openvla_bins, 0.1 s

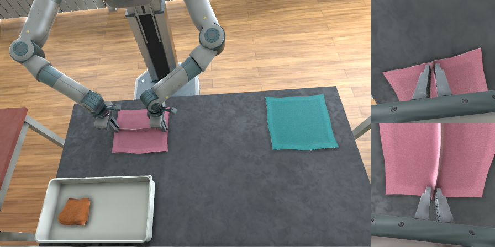R -355 27 1208, 13 46 88, -11 89 -44, 12. L -108 21 1178, 12 45 88, -11 89 -44, 12. Base. Camera 1056, -12 -45 -89

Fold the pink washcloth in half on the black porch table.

128 128 128 127 128 128 16 128 128 128 129 128 128 15 128 128 128
